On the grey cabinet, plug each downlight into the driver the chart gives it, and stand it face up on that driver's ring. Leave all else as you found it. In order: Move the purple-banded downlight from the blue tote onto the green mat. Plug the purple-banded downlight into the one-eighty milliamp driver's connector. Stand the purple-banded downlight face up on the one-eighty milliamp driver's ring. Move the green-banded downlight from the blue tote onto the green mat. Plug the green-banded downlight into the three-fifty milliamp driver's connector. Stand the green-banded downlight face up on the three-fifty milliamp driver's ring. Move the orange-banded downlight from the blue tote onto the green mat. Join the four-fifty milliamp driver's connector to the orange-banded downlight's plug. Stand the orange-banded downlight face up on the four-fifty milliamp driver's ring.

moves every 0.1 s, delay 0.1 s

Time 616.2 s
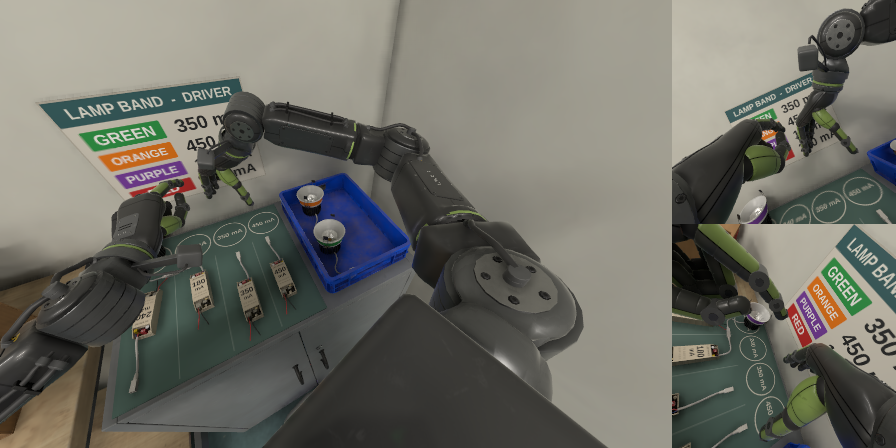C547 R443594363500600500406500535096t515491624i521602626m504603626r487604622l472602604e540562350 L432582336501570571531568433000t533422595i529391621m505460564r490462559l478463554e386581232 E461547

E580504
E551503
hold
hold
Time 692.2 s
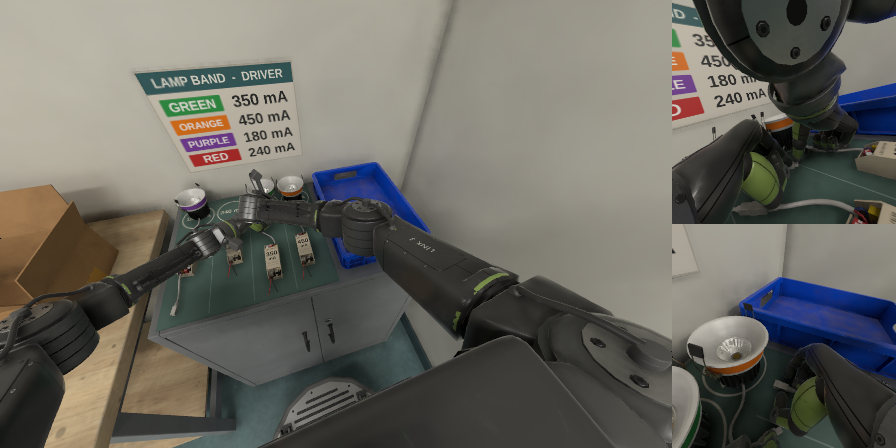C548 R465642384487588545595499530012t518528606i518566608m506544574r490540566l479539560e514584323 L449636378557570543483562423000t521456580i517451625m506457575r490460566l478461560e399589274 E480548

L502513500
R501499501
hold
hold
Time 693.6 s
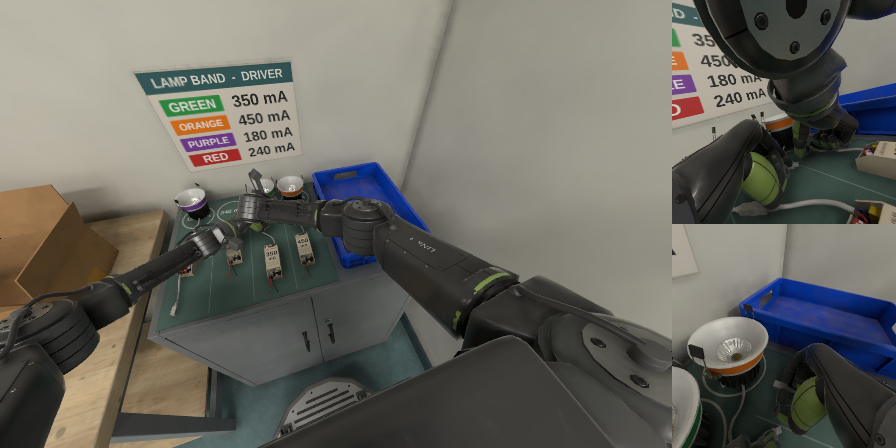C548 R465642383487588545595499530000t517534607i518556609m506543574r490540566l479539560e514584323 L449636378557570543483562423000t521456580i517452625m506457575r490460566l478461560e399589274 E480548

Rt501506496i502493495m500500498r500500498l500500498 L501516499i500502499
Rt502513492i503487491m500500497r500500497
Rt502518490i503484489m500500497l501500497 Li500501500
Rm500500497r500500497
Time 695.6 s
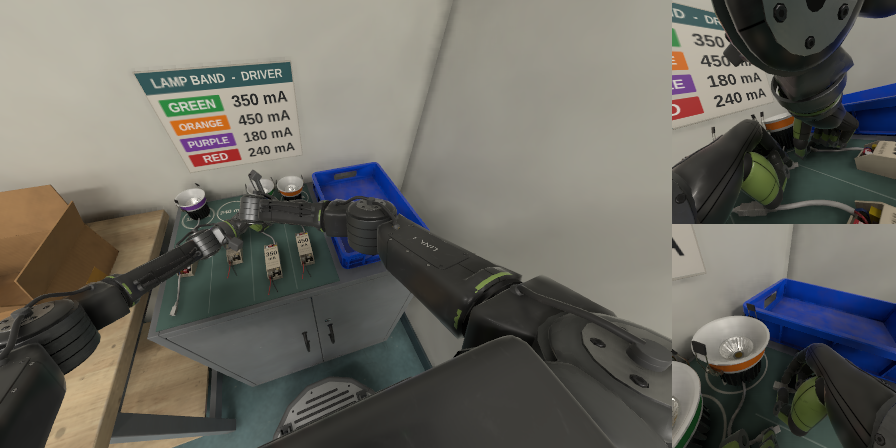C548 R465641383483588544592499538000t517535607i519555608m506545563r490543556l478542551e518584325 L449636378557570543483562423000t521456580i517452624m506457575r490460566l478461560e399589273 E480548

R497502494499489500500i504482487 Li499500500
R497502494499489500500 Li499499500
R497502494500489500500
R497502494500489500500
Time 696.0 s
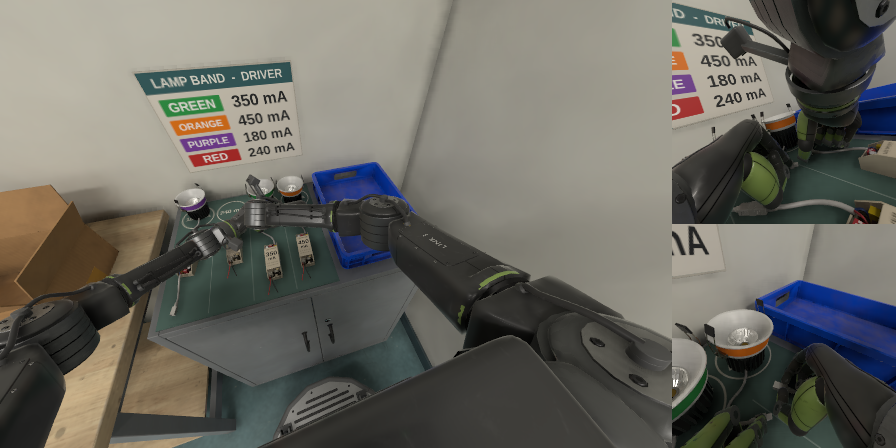C548 R463641380477588541585498552000t517535607i519555609m506545563r490543556l478542551e524585327 L449636378557570543483562423000t521456580i517451625m506457575r490460566l478461560e399589274 E480548

R497502495499489500500 Li499499500
R497502495499489500500 Li499498500
R497502494500489500500
R497502494500489500500e511497504 Li499497500
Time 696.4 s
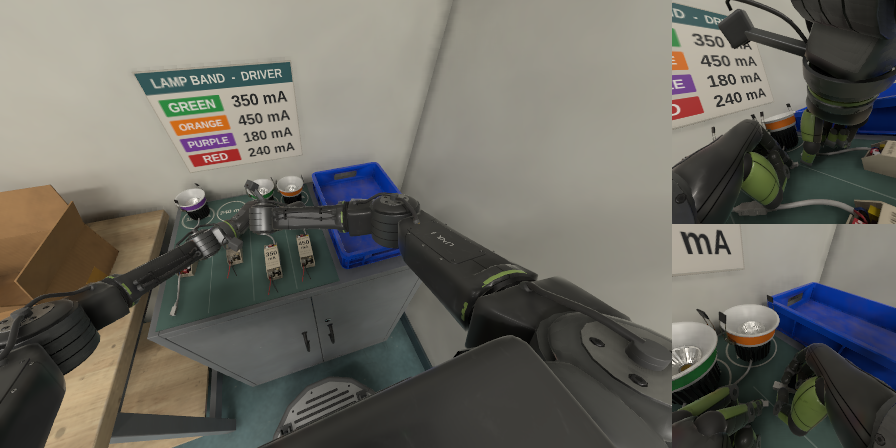C548 R461641378471588537576498565000t517535607i519555609m506545563r490543556l478542551e529585329 L449636378557570543483562423000t521456580i517451625m506457575r490460566l478461560e399589273 E480548

R497502495499489500500
R497502495499489500500
R497501495499489500500 Li499497501
R497501495500489500500
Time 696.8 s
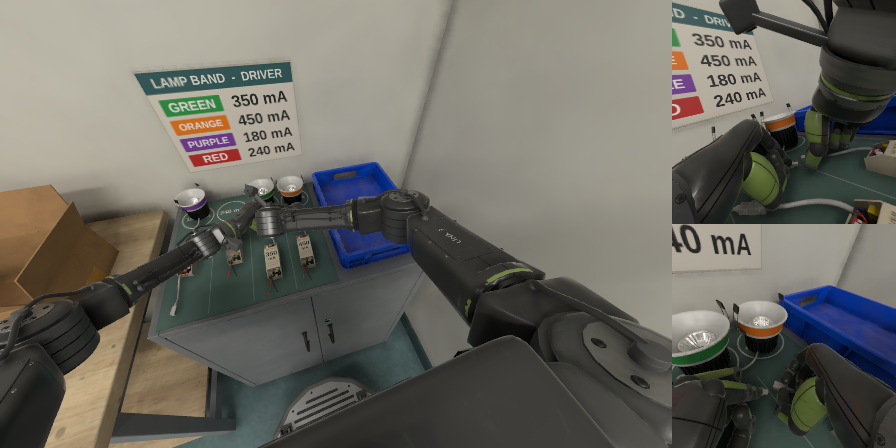C548 R460641376465588531565499576000t517535607i519555609m506545563r490543556l478542551e533584330 L449636377557570543483562423000t521456580i517450625m506457575r490460566l478461560e398589273 E480548

R496501497500491500500
R496502500t502515492i503486491m500501499r499501500 Li500500499
R497501502t502512494i502488493 Li500501499
Rt502510495i502490494 Li500503498
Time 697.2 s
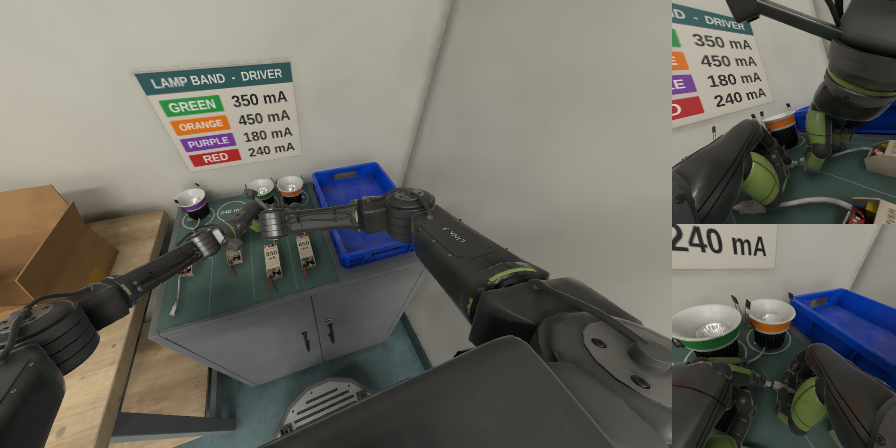C548 R458641375463588528559499581001t517535607i519555609m506545562r490543556l478542551e535584331 L448637378557570544483562423000t521456580i517446626m506457575r490460566l478461560e398590274 E480548

Rt502512493i503488492
Rt502514492i503487491 L501515500i500506498
Rt502516491i503485490 Li501507499
Rt503518490i504484489 Li501508498
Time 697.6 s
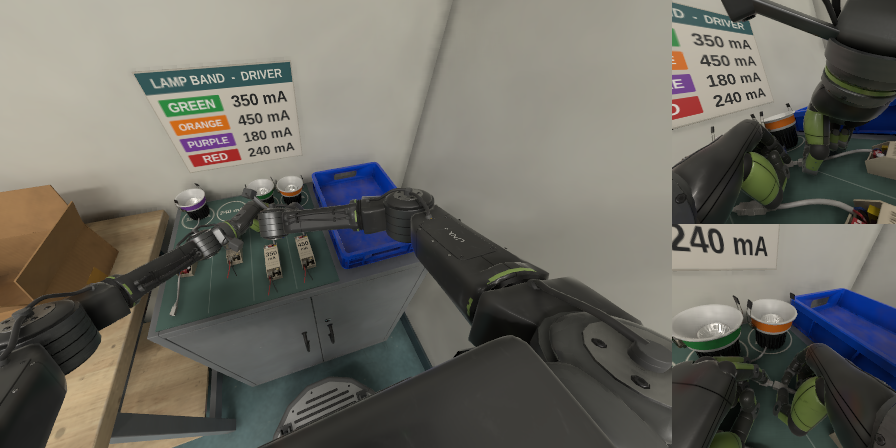C548 R458641375463588528559499581001t517534607i519555608m506546562r490543556l478542551e534584331 L449637377557570543483562423000t521456580i516446626m506457575r490460566l478461560e399590273 E480548

Rt502519488i504482487 L501514499i501508498
L501515499i501510497
Li501508497
Li501509497
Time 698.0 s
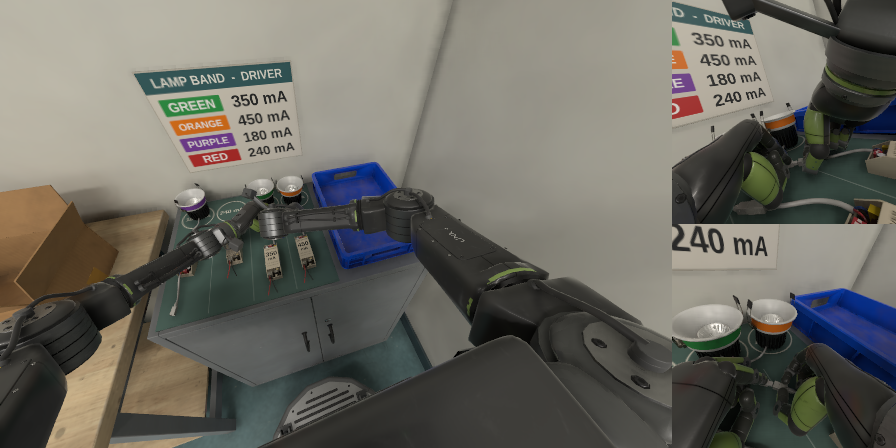C548 R458641375463588528559499581001t518535607i519555608m506546562r490543556l478542551e534584331 L449637378557570544483562423000t521456580i517448626m506457575r490460566l478461560e399590274 E480548

hold
Li501507498
Li501507498
R500501501 Li501508497
R499501502 Li502510496
R498501503500501500500
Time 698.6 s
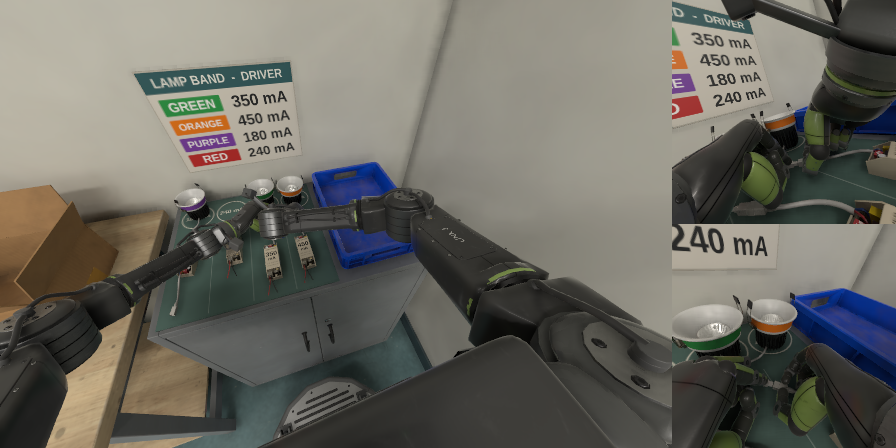C548 R458641375463588528559499581001t517535607i519555608m506546562r490543556l478542551e534584331 L449637378557570543483562423000t521456580i517448626m506457575r490460566l478461560e399590274 E480548

R496501503500502500500 Li501510496
Li501511496
L501516498i501512496
Li502513496
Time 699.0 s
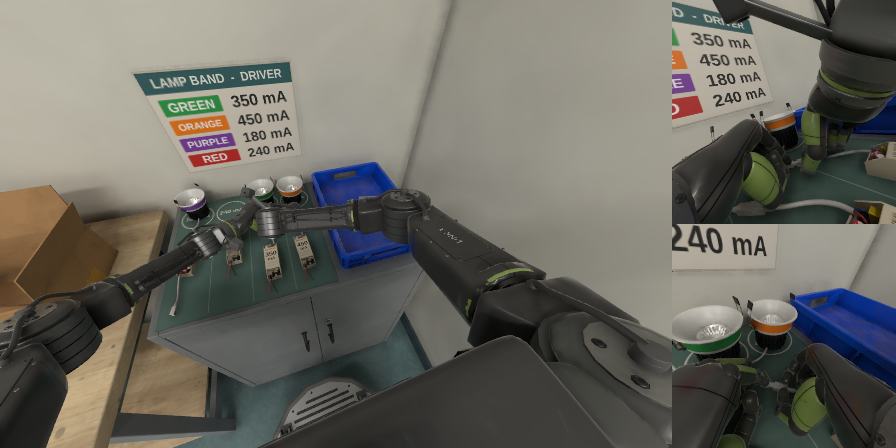C548 R457641376464589529560499580001t517535606i519555608m506546562r490543556l478542551e532584330 L448637378557570544483562423000t521456580i516448626m506457575r490460566l478461560e399590274 E480548

Li502512496
Li502514495
Li503515494
Li503515494
Li503516494
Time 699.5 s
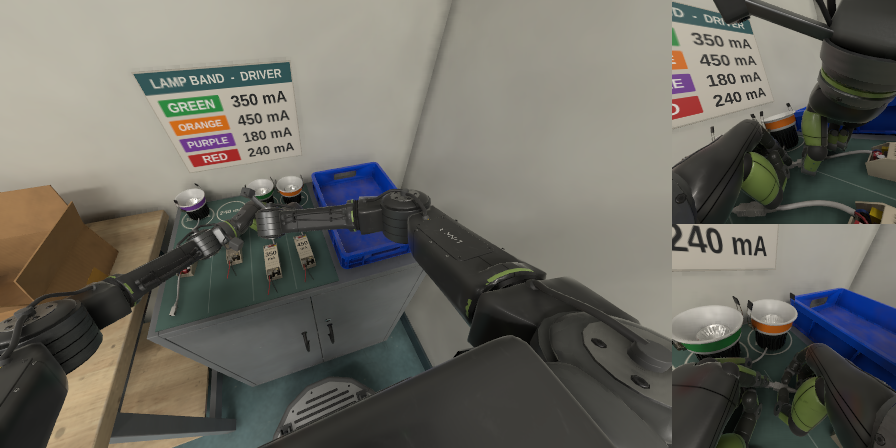C548 R457641376464589529560499580001t517535606i519555608m506546562r490543556l478542551e533584330 L448637378556570544483562423000t521456580i520449626m506457575r490460566l478461560e399590274 E480548

R497501502
R495501503500500501500
R493501504501501501500 L500518497i503517493
R492501504501502502500
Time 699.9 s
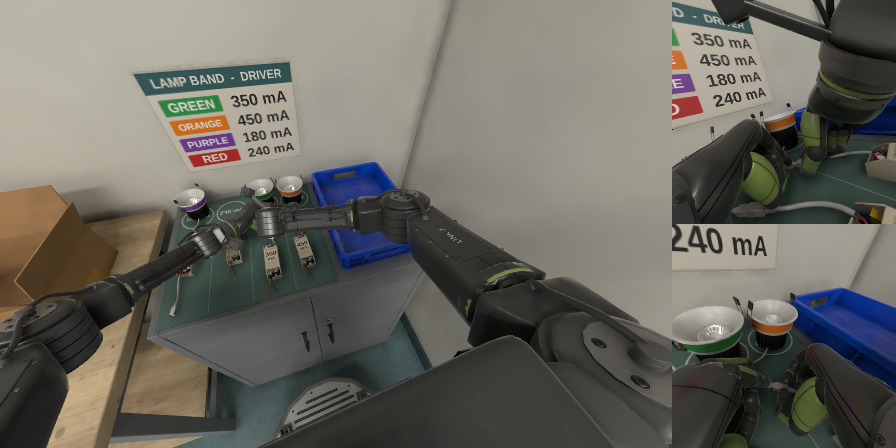C548 R456641376463588530561499579000t515535606i519555609m506546562r490543556l478542551e531584330 L448637378557570544483562423000t521456580i517450625m506457575r490460566l478461560e398590274 E480548

R491501504501503502500 L500517497i504517493
R492501504501502502500t506518490 Li502517492
R492501504501499502500 L500518497i503518492
R493501504501497501500 Li504518492
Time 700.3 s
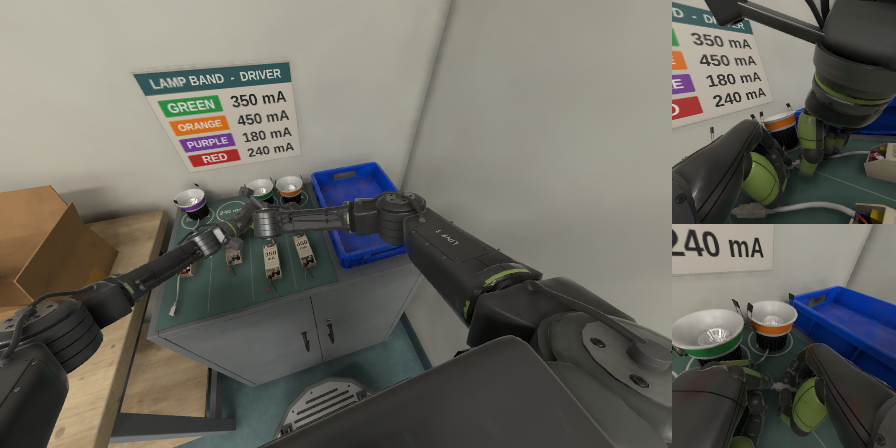C548 R455641377462587532563499578000t514535605i519556609m506546562r490543556l478542551e530585330 L448637378557570544483562423000t521456580i517450625m506457575r490460566l478461560e398590274 E480548

R493501504500496501500
hold
R493501504500501500500 L500518497i504519492
R492501503
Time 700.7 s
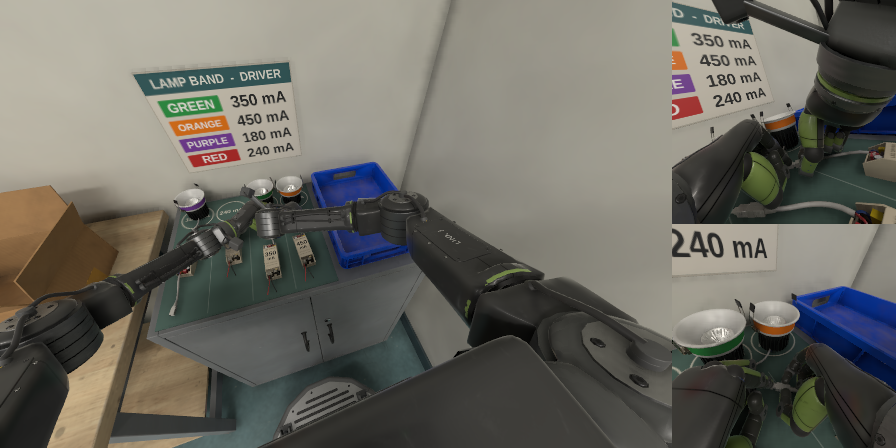C548 R455641377461587531562499579000t514535605i519556609m506546562r490543556l478542551e530585330 L448637378556570544483562423000t521456580i517450625m506457575r490460566l478461560e398590274 E480548

Li504520491
R492501504
hold
Li505520491
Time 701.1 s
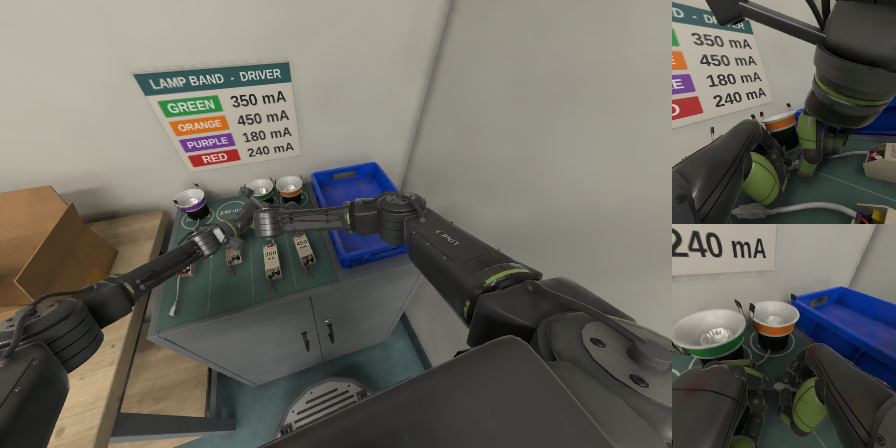C548 R455641377462587531562499578000t514536605i519556609m506546562r490543556l478542551e530585330 L448637379556570544483562423000t521456580i517451625m506457575r490460566l478461560e398590274 E480548

hold
hold
hold
R492501503
R491501504501499502500
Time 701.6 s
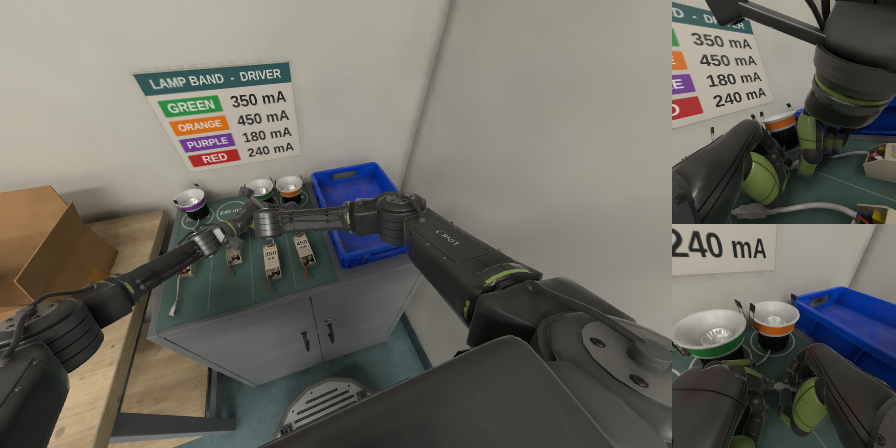C548 R455641377462587531562499578000t514536605i519556609m506546562r490543556l478542551e530585330 L448636379556570544483562423000t521456580i517451625m506457575r490460566l478461560e398590274 E480548

R490500504501498503500
R490500503501500502500
R490500502501501502500
R491500503501498502500
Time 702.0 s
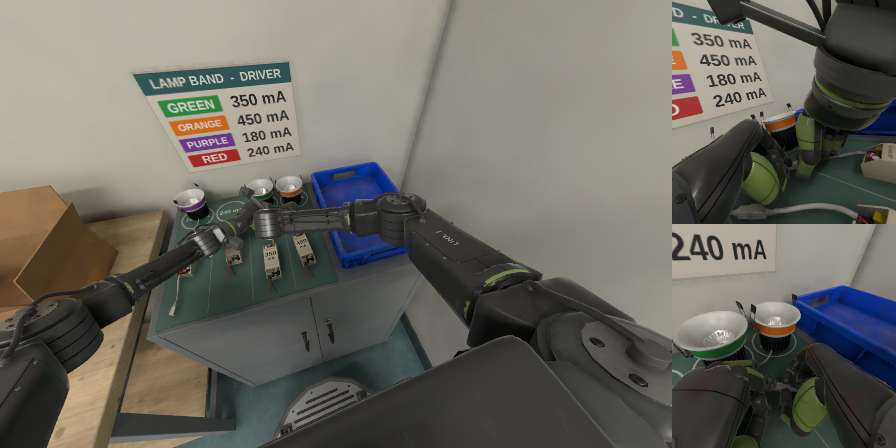C548 R454641377460585533563499578000t513536605i519556609m506546562r490543556l478542551e530585329 L448636379557570544483562423000t521456580i517452625m506457575r490460566l478461560e398590274 E480548

R491500503501494502500
R491500503501492501500
R491500503500493501500
R490500503500499501500
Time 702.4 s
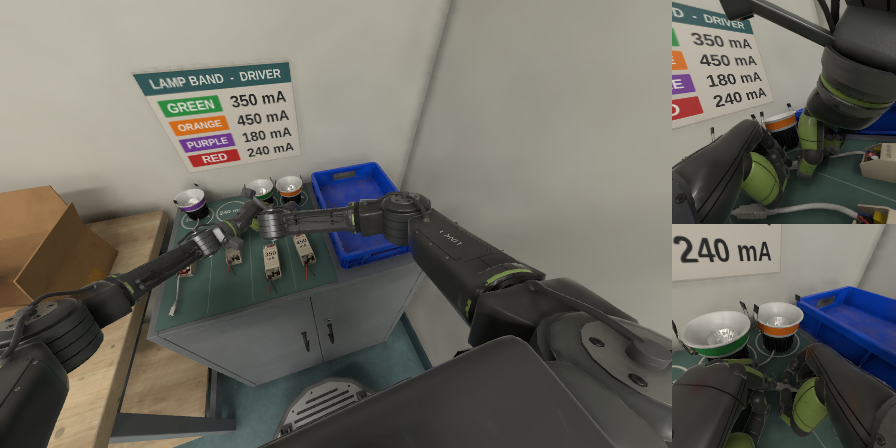C548 R454641378456585530556500583000t513536605i519556609m506546562r490543556l478542551e533585330 L448636379556570544483562423000t521456580i517452625m506457575r490460566l478461560e398590274 E480548

R490500502500503501500
hold
hold
R490500502
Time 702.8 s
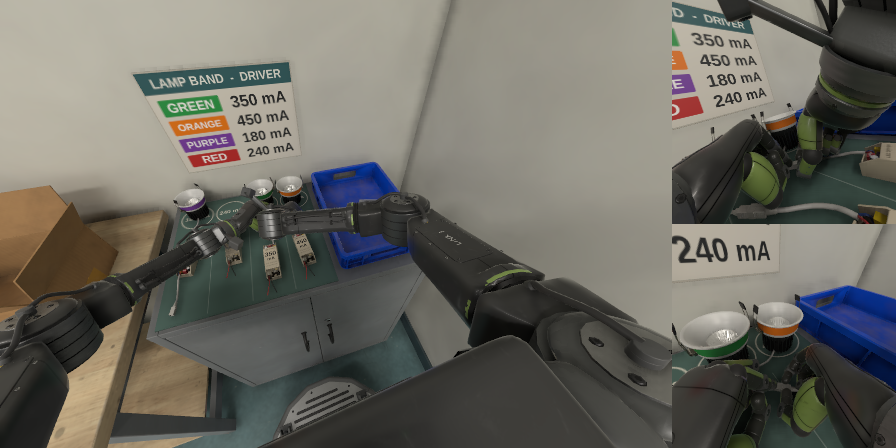C548 R453641378457585531559500581000t513536605i519556609m506546562r490543556l478542551e532585330 L448636379556570544483562423000t521456580i517452625m506457575r490460566l478461560e398589274 E480548

Li504519491
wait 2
R494500500
R498500499 Li505520490
R499500498500500500500
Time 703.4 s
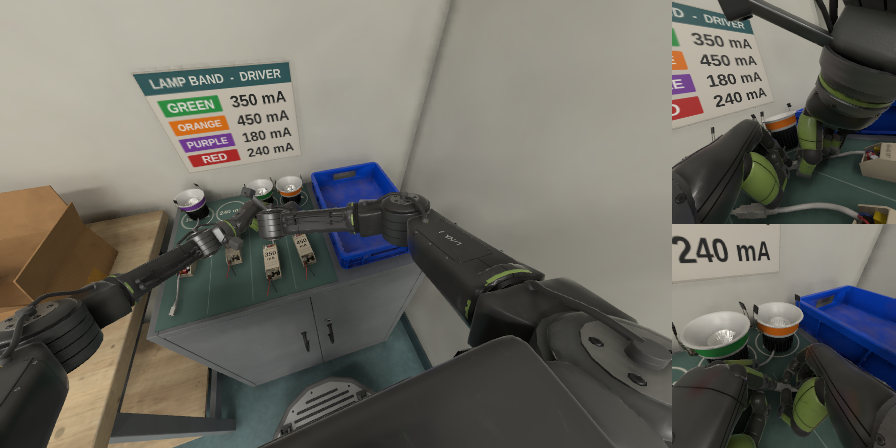C548 R454641377457584531559500581000t513536605i519556609m506546562r490543556l478542551e533586330 L448636378557570544483562423000t521456580i517452625m506457575r490460566l478461560e398590274 E480548

R499500498
hold
L500517494i505520490
hold
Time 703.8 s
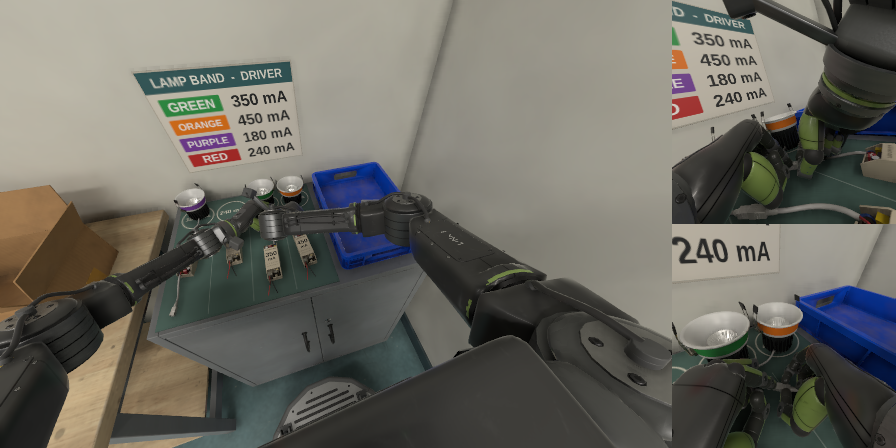C548 R455641377457585531559500581000t513536605i519556609m506546562r490543556l478542551e534586329 L449636378557570544483562423000t521456580i517452625m506457575r490460566l478461560e399589273 E480548

hold
Rt507518490m500499500
R498500499t506512494i503487490m500499503r500499502l500499501
Rt505501499i500500496m500499506r500498506l501497503 Li505521489
Rt504494502i499509498m500498508l501498505
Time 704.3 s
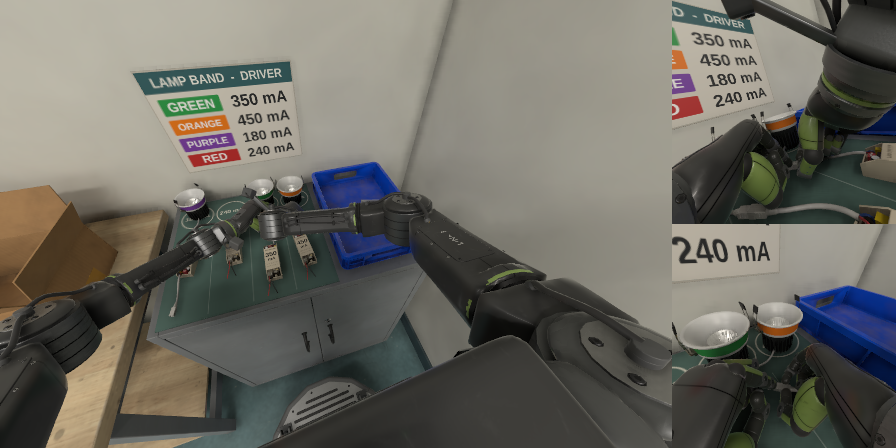C548 R454641377457585531559500581000t514536605i518556609m506544565r490542558l478541552e534586329 L449636378557570544483562423000t521456580i517452625m506457575r490460566l478461560e399589273 E480548

Rt503493500i499511499m500499505
Rt501491502i499510501r500500502l500499504 Li505521490
R500500500t500496500i499504500m500500504r500500502l500500504
Rr500500502l501500504 Li505522489
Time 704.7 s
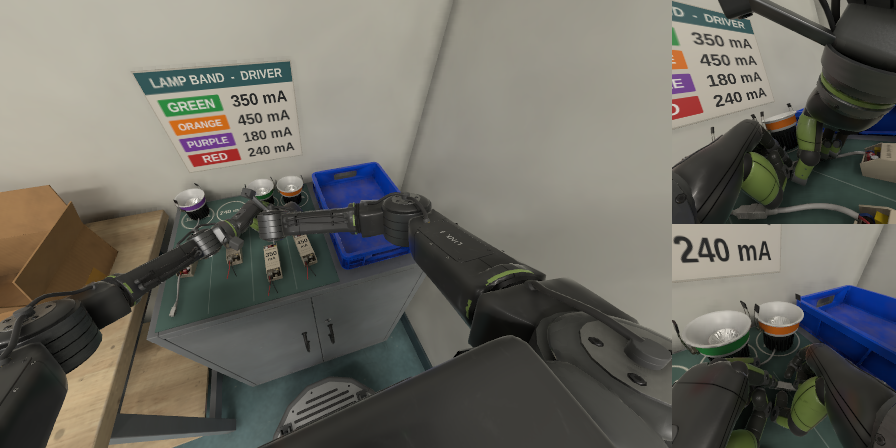C548 R454641376457585531559500581013t517527606i517567608m506543571r490541563l478539558e534586329 L449636378557570544483562423000t521456580i517452625m506457575r490460566l478461560e399589273 E480548

Ri500499500r500500502l501500505
Rl501500504 Li505521490
Rr500499501
Rr500499501
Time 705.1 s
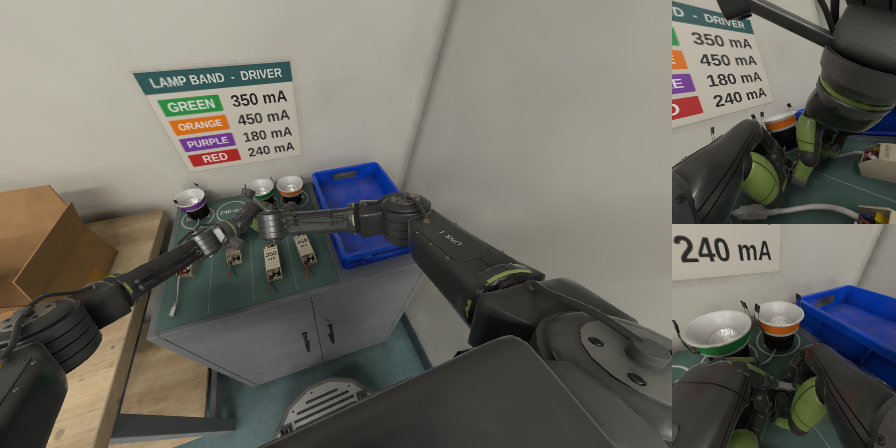C548 R454641376457585531559500581012t517528606i517566608m507543574r490541565l479539562e533586329 L449636378557570544483562423000t521456580i517453624m506457575r490460566l478461560e399589273 E480548

Li505519491
R501499500t500498500i500501500 Li505520490
R501498500 L500514495i504519491
R501495500l500499500 L500510494
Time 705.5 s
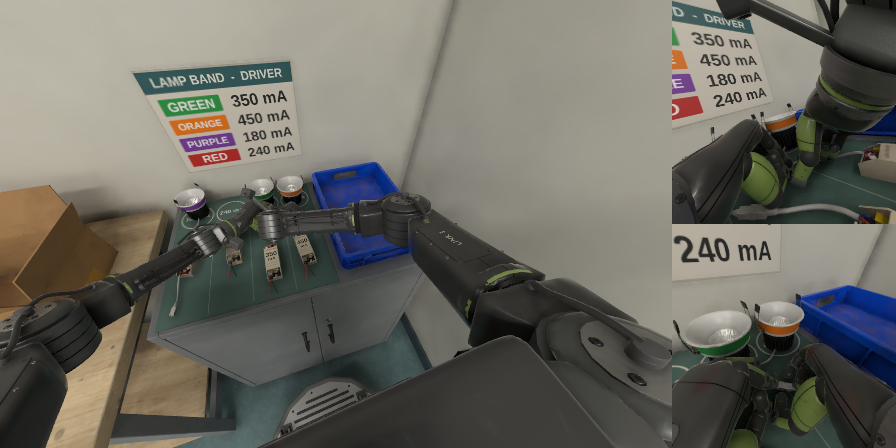C548 R454641376457585531559500581014t517526606i517567608m506543574r490541566l479539562e533586329 L449636378557570543483561423000t521456580i517453624m506457575r490460566l478461560e399589273 E480548

R501489500i500501500l500500499 L500503493
R500482499l500500499 L499494492
R500473498500499500500l500501498 L498483490i504518491
R501465498l500500498e503481507 L496470489i504515491
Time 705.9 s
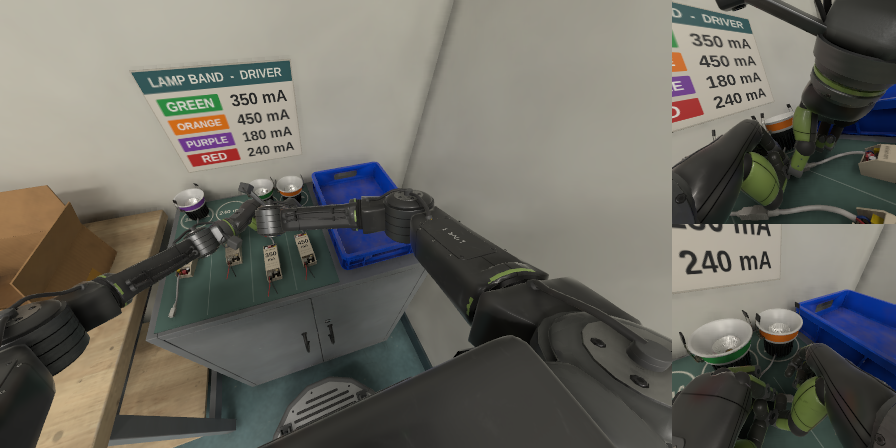C548 R454632376457585531558500581015t517526606i517568608m506543574r490540566l479539561e535583329 L448631374556572542483560422000t521458581i519462621m506457575r490460566l478461560e395586270 E480548

R501458499500498500500 L494461486i502509495
R501454500500497500500 L492459482i499496502
R503456504499496499500 L489458479500499500500i498492504
R505460510499494498500e508477505 L486457478500498500500
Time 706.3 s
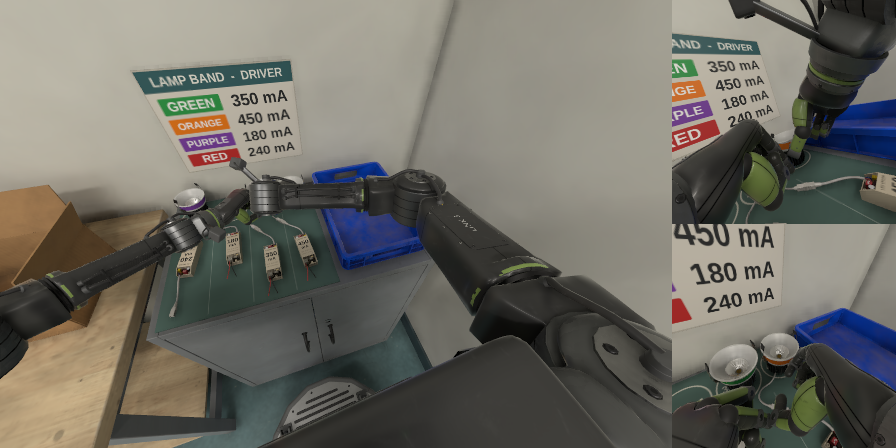C548 R455616377456585529555500584015t517526606i517568608m506543574r490540566l479539560e538573333 L445616368555572543483560422000t521457581i518458622m506457575r490460566l478461560e385575263 E480548

R508467517499490497500e512478505 L483461477501496501500i500497501
R510474523499487497500t499494501i499506500e516482504 L479466476502493501500i500498501
R512481528498484496500t498487506i498517509 L475473476502488502500
R513486530498483496500t499482514i498526517 L471478476502485502500
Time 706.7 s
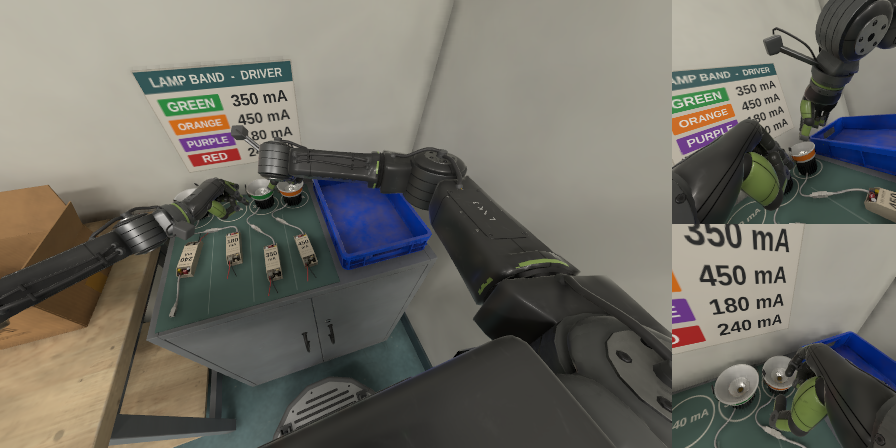C548 R458605386456588519538499592024t516520608i516575610m506543574r490540566l479539560e544565335 L435601358548571551491562422000t521456580i518455624m506457575r490460566l478461560e375571249 E480548

R513490528499485496500t498476516i499523515 L469481476503483502500i499498501
R511492524499487497500t501483511 L468482476504482503500i499498501
R508494516499490498500t501489504i500504501 L467482476504482503500
R506496510500494499500t500497501 L467482477503482503500i500498501e495502470
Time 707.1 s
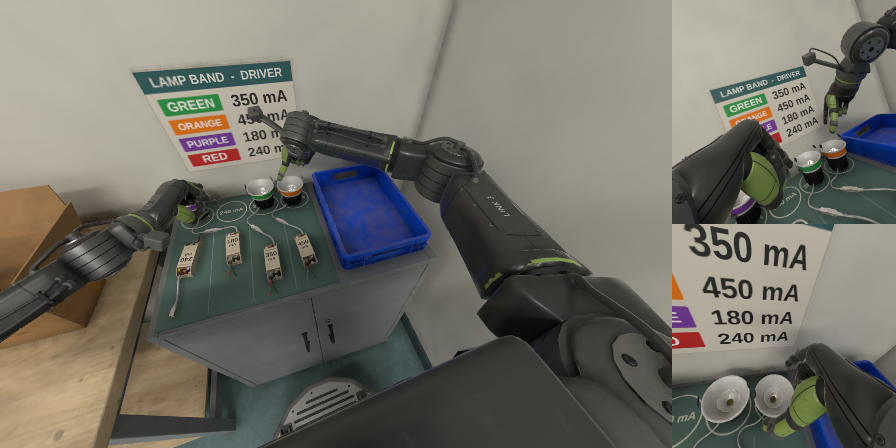C548 R462602396458590508519500598059t516497624i515598625m506543574r490540566l479539560e548563335 L420593349530570565509565425000t521456580i517453624m506457575r490460566l478461560e372577232 E480548

R504497505t499498500 L468482477503482503500e495496473
R502498501500499500500 L469482477504482502500e496495475
R501499499500500500500 L472484480503484502500
L477487483502486502500
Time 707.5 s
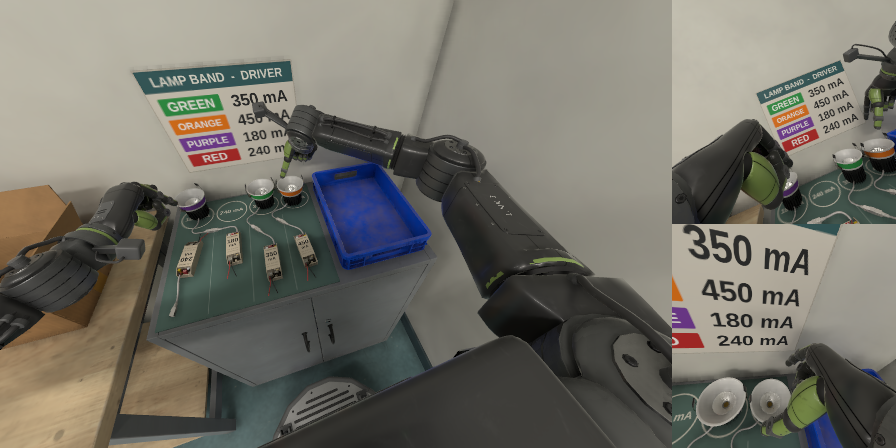C548 R463601398458591507517500599061t515495624i515599625m506543574r490540566l479539560e548562336 L405586339509567573526570433000t521456580i518453624m506457575r490460566l478461560e370575220 E480548

L484491488502490502500
L490493493502494501500
L496496496
L500498498500499500500
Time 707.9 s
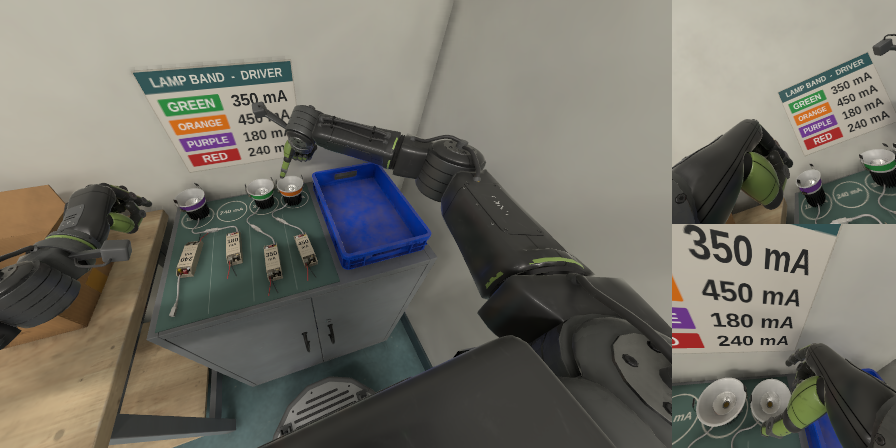C548 R462601398458591507517500599061t515495624i515599625m506543574r490540566l479539560e548562336 L399583336500566575532571438000t521456580i518453624m506457575r490460566l478461560e370573217 E480548

hold
L502499500
R502499499
hold
R502499498
L502499500
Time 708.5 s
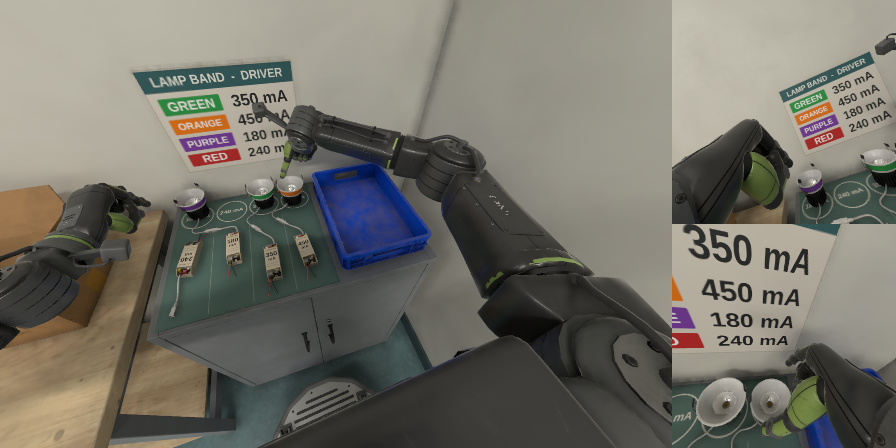C548 R463601397458591507517500599061t515495624i515599625m506543574r490540566l479539560e549562336 L399583336500566575532571437000t521456580i518453624m506457575r490460566l478461560e370573217 E480548

R502499498
hold
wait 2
Ri501501500m500500503r500500501
Rt500497500i503503500m499503519r500496510l500500502
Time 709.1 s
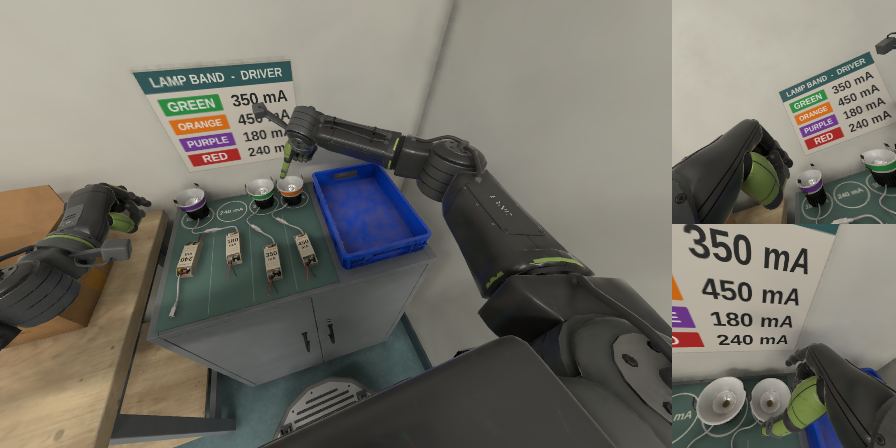C548 R463601397458591507517500599061t515495624i515599625m506543574r490540566l479539560e549562336 L399583336500566575532571437000t521456580i518453624m506457575r490460566l478461560e370574217 E480548

Rt500495499i505506499m498522541r499509538l501500523
Rt500494499i505506499m498547546r496536553l498521545
Rm499559530r498564542l492555542
Rm500536511l492559521
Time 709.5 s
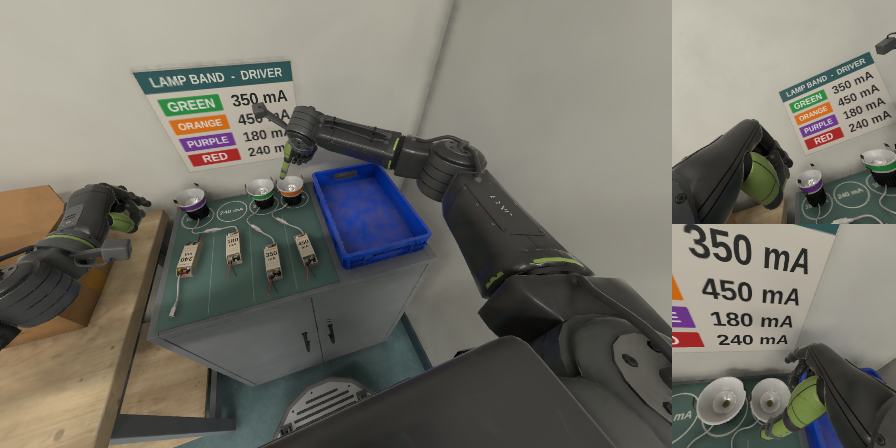C548 R463601397458591507517500599092t515489623i521606624m504585625r487572621l476559606e549562336 L399583336500566575532571437000t521456580i518453624m506457575r490460566l478461560e370574217 E480548

Rt500499500m500520500r501532502l495544498
Rm500508499r500513498l500517494
Rt500502501i500497501m500503499r500504499l501506497
R501503500
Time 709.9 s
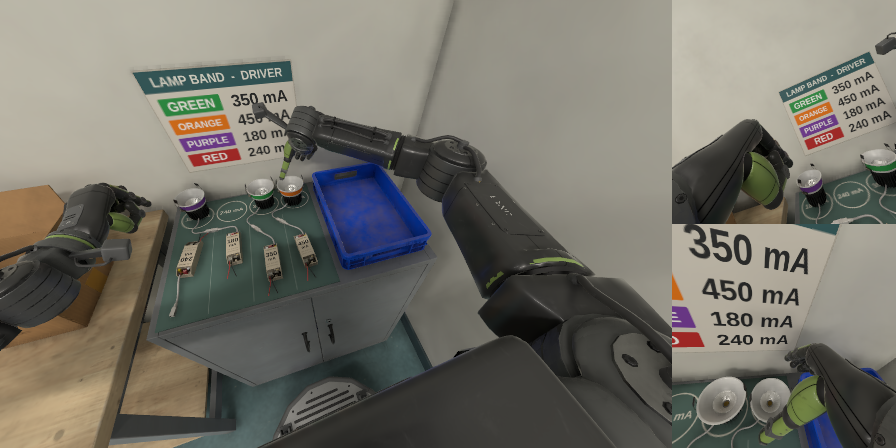C548 R463601397458591507517500599096t515488623i521606624m504605625r488605622l472601604e549562336 L399583336500566575532571437000t521456580i518453624m506457575r490460566l478461560e370574217 E480548

R500509501i500498501
R498518502500499500500
R497525504
R497529504500499500500e491511498
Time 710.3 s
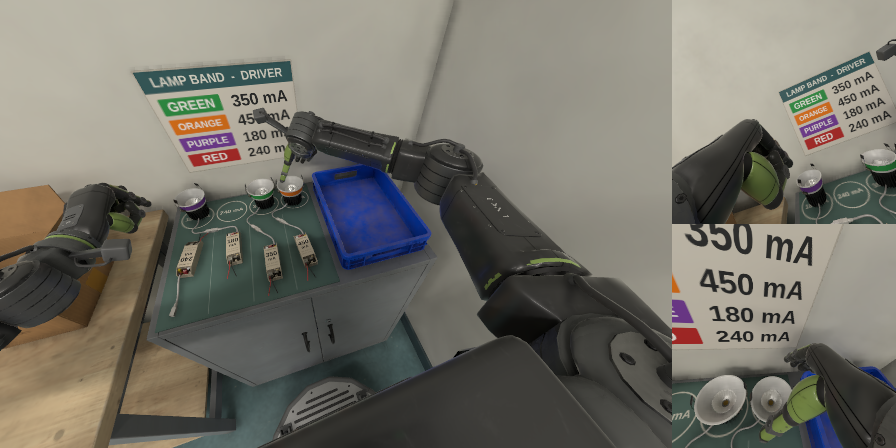C548 R462607398458591507516500599096t515490624i521604625m504604625r488604622l472602603e547566335 L399583336500566575532571437000t521456580i518453624m506457575r490460566l478461560e370574217 E480548

R498528502500499500500
R500523501
R501520500
R501513499
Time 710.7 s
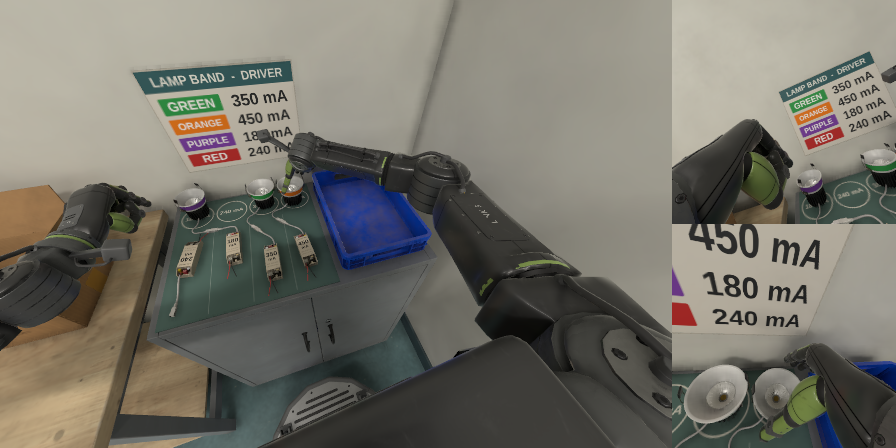C548 R461619399458591506515500599096t515490624i521604625m504604625r488604622l472602603e545571334 L400583336500566575532571437000t521456580i518453624m506457575r490460566l478461560e370574217 E480548

R501508499
R502503500
hold
hold
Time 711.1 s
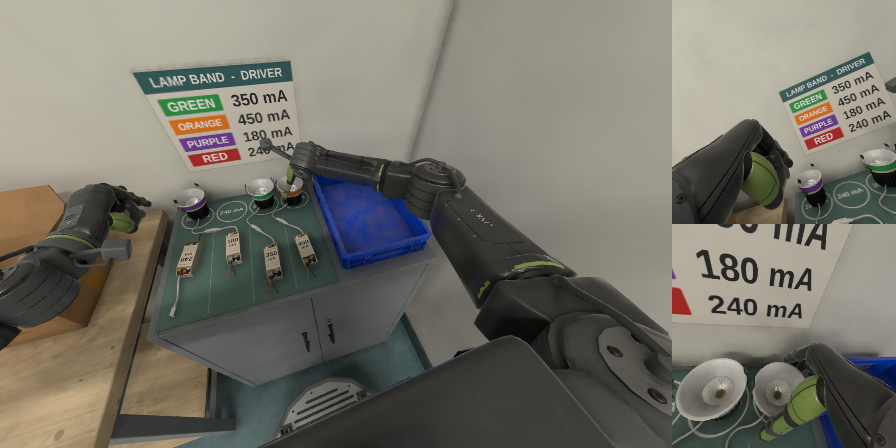C548 R461622400458591506515500599096t515490624i521604625m504604625r488604622l472602603e545572334 L400583336500566575532571437000t521456580i518453624m506457575r490460566l478461560e370574217 E480548

Rt500506501i500497501m500494501r500496500l500497502
Rt500513500i500489500m500487500r500489500l500491504
Rt500512500m500488500r500489500l500491504
Rt500510500i500491499m500488500r500489500l500493503
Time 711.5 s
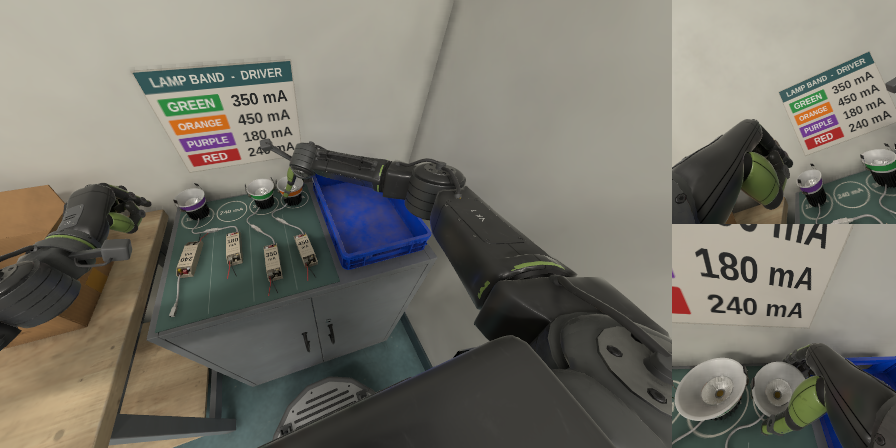C548 R461622400458591506515500599078t515501624i521594626m504593625r488595622l472595607e545572334 L399583336500566575532571437000t521456580i518453624m506457575r490460566l478461560e370574217 E480548

Rt500501500i500502500m499500500r500495500
Rt501507501i500499501m500501500
Rt501514501i500494502m500500499
Rt501515501i500491502m500497500
